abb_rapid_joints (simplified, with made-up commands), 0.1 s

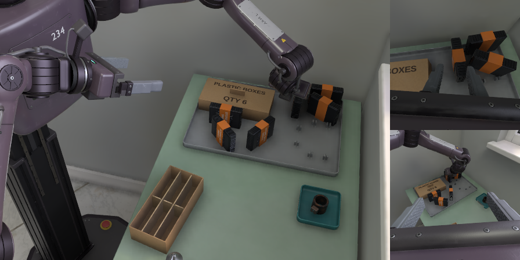R joints 61 26 -26 144 -84 -11 -72, 327 64 478, 29 86 -42, 96 -26 13, 110. L joints 81 59 -106 70 -84 -38 24, 460 600 128, -10 70 -71, 99 12 -3, 40. Torso joints 848. Base. Camera 832 -454 1052, -40 57 -72, 82 58 0
T_ROB_R: MoveAbsJ [61.4,26.3,-25.9,144.5,-83.9,-11.2,-71.9], v10, fine, tool0;
T_ROB_R: g_MoveTo 110.0;
T_ROB_L: MoveAbsJ [80.8,58.8,-106.3,69.6,-83.8,-38.0,24.3], v10, fine, tool0;
T_ROB_L: g_MoveTo 40.2;
Set_torso [847.6];
Set_base [0.0,0.0,0.0];

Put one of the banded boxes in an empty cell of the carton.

T_ROB_R: MoveAbsJ [61.3,26.3,-25.9,144.5,-83.8,-11.1,-72.0], v10, fine, tool0;
T_ROB_L: MoveAbsJ [79.0,53.7,-105.4,55.9,-83.6,-34.4,24.2], v600, fine, tool0;
Set_base [0.1,0.0,0.0];
